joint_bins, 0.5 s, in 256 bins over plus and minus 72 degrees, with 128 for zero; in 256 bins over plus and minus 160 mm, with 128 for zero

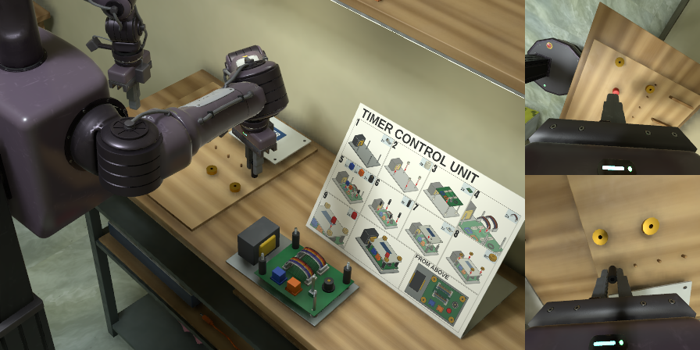R joints 85 2 -118 55 -64 10 -21, 559 -32 39, 0 0 -100, 20 98 0, 15. L joints 109 50 -127 108 -65 5 -108, 454 252 137, 0 -1 -100, 96 29 0, 0. Torso joints 762. Base. Camera -508 -1026 1307, 55 50 -66, 67 -74 0

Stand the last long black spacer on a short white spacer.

133 132 131 136 124 128 130 0 128 128 128 128 128 128 128 0 128 128 128 128
